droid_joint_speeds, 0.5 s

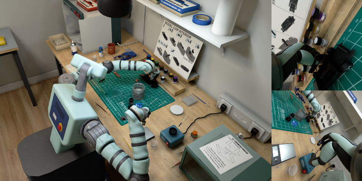R joints 26 83 56 139 138 -113 56, 398 -303 985, 27 -6 -96, 81 55 20, 20, tips 14 17 91, 14 62 91, 5 36 62. L joints 110 32 -70 49 77 -87 62, 793 124 827, 3 32 -95, -100 4 -2, 0, tips 12 -35 105, 20 -45 105, 5 -44 105. Torso joints 74. Base. Camera -122 -918 1889, 44 61 -66, 83 -56 3

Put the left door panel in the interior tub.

[0.00, 0.00, 0.00, 0.00, 0.00, 0.00, 0.00, 0.75, 0.000, 0.000, 0.000, 0.000, 0.000, 0.000, 0.000, 0.000, 0.000, -0.01, -0.02, 0.00, -0.01, -0.01, 0.01, 0.00, 1.00, 0.000, 0.000, 0.000, 0.000, 0.000, 0.000, 0.000, 0.000, 0.000, 0.000, 0.000, 0.000, 0.000]
